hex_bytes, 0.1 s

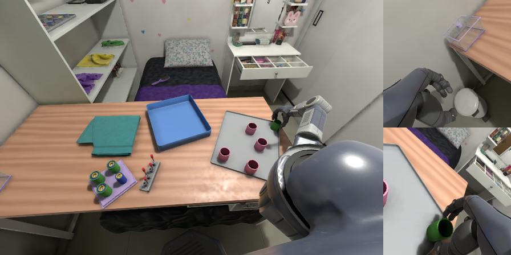R 482 608 574, 0 100 -1, -11 1 99, 51, tips 15 13 125, 24 80 126, 6 80 126, -10 40 66, -21 39 60. L -581 498 -19, 0 100 0, 98 0 -19, 29, tips 14 -25 124, 24 -69 125, 6 -69 125, -10 -40 66, -21 -39 60. Base. Head -26 49. Camera 665, 0 75 66, 100 0 0

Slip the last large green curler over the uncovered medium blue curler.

80A802811800800800A1180085A8008007B38008007B3800800800800800800800800800800800800800B25800800800800800800800800800800800800800800800800800800800800
